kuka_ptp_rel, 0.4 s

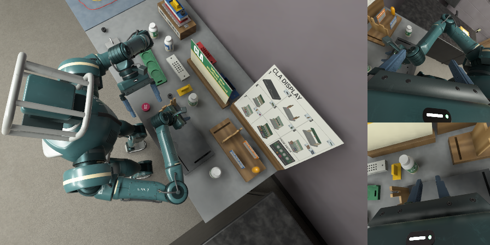R joints 77 22 -90 117 -141 80 75, 452 24 976, 59 24 -77, 38 -92 0, 34. L joints 76 29 -32 136 -88 87 47, 296 7 1239, 22 -77 -59, -86 -44 26, 110. Torso joints 427. Base. Camera 381 -306 2005, 5 27 -96, 98 -21 -1

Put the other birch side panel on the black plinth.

R: PTP_REL {A1 1.09, A2 7.27, A3 0.17, A4 -2.98, A5 2.00, A6 -7.69, A7 -6.42}
